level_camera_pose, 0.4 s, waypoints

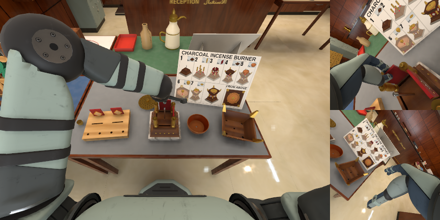R 471 237 179, 0 100 0, 0 0 100, 81, tips 13 -11 103, 20 89 104, 5 90 105, -9 34 55. L -2 488 390, 1 100 2, 0 2 -100, 1, tips 12 -31 104, 19 -44 105, 7 -44 104, -8 -36 47. Base. Head 0 55. Camera 655, 0 82 57, 100 0 0
R618559295500600500500500600081t500500500i500500500m500500500r500500500 L500622347501600502500502400001t500500500i500500500m500500500r500500500 B500500500 E500500

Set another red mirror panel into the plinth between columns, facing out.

L500623346501600502500502400000t501483493i499508497m497511494 E499500
